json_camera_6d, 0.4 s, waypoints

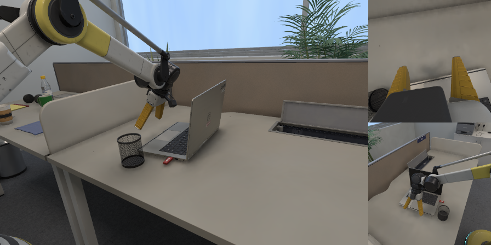R -156 2 1023, -36 75 56, 51 -34 79, 111. Camera 407, -8 -94 -34
{"arm": {"position": [-0.156, 0.002, 1.023], "rotation": [-0.782, -0.570, 0.253, 0.506, -0.342, 0.792], "gripper": 0.111}}

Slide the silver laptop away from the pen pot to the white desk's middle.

{"arm": {"position": [-0.153, 0.023, 1.027], "rotation": [-0.804, -0.551, 0.225, 0.461, -0.339, 0.820], "gripper": 0.111}}
